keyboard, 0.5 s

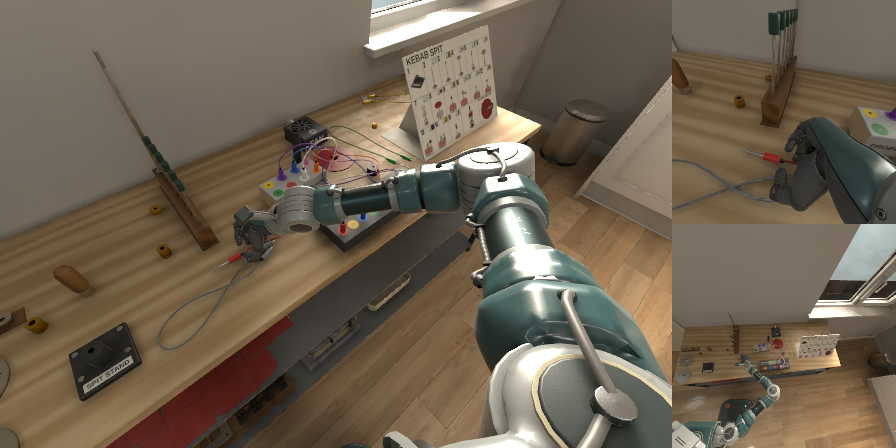R -215 574 412, -42 86 -30, -56 2 83, 14, tips 17 26 106, 17 68 108, 6 43 74, -10 40 66, -22 39 60. Base. Camera 600, 0 76 65, 100 0 0

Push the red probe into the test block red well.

> a18 f12 s3 q1 j1
